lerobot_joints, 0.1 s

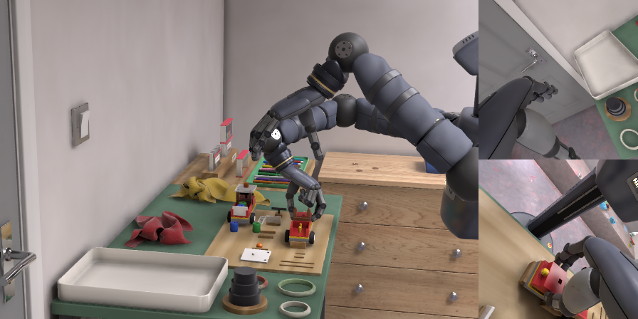R joints 96 33 -102 85 -49 96 52, 466 -137 909, 3 17 -98, -100 9 -1, 36, tips 15 21 124, 23 71 125, 6 71 125, -10 43 56, -22 42 51. L joints 121 66 -80 91 88 -94 25, 519 390 1200, 0 0 -100, -100 0 0, 96, tips 15 12 123, 21 -106 124, 4 -106 125, -13 -107 122, -28 -104 102. Torso joints 620. Camera 533 1865 1550, 5 -97 -24, -100 -6 2
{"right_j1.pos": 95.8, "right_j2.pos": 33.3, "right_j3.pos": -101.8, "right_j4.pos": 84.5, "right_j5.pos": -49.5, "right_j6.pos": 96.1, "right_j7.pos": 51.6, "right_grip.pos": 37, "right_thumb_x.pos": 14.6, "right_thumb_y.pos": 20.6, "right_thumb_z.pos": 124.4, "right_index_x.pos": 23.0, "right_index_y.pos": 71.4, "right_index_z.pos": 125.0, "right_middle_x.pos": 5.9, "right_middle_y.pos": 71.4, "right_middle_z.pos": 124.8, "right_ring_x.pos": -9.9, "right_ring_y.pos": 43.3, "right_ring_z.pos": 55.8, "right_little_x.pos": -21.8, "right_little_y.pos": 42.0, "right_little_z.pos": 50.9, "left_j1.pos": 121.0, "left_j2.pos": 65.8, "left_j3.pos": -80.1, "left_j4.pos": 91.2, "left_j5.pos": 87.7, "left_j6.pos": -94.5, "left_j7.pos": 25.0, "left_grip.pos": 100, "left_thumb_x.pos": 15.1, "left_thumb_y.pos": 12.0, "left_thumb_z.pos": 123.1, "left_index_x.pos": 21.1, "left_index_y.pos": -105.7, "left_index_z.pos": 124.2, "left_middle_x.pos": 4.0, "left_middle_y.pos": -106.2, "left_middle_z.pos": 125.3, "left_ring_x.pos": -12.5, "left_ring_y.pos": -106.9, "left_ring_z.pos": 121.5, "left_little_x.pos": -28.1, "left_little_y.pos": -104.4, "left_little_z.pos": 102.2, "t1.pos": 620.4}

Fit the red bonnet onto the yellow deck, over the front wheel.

{"right_j1.pos": 95.7, "right_j2.pos": 33.3, "right_j3.pos": -101.8, "right_j4.pos": 84.6, "right_j5.pos": -49.4, "right_j6.pos": 96.2, "right_j7.pos": 51.8, "right_grip.pos": 24, "right_thumb_x.pos": 14.6, "right_thumb_y.pos": 19.6, "right_thumb_z.pos": 124.4, "right_index_x.pos": 23.0, "right_index_y.pos": 72.4, "right_index_z.pos": 125.0, "right_middle_x.pos": 5.9, "right_middle_y.pos": 72.4, "right_middle_z.pos": 124.8, "right_ring_x.pos": -10.0, "right_ring_y.pos": 43.6, "right_ring_z.pos": 55.6, "right_little_x.pos": -21.1, "right_little_y.pos": 41.2, "right_little_z.pos": 51.5, "left_j1.pos": 121.1, "left_j2.pos": 65.7, "left_j3.pos": -80.1, "left_j4.pos": 91.0, "left_j5.pos": 87.7, "left_j6.pos": -94.6, "left_j7.pos": 25.0, "left_grip.pos": 100, "left_thumb_x.pos": 15.1, "left_thumb_y.pos": 12.0, "left_thumb_z.pos": 123.1, "left_index_x.pos": 21.1, "left_index_y.pos": -105.7, "left_index_z.pos": 124.2, "left_middle_x.pos": 4.0, "left_middle_y.pos": -106.2, "left_middle_z.pos": 125.3, "left_ring_x.pos": -12.5, "left_ring_y.pos": -106.9, "left_ring_z.pos": 121.5, "left_little_x.pos": -28.1, "left_little_y.pos": -104.4, "left_little_z.pos": 102.2, "t1.pos": 619.9}
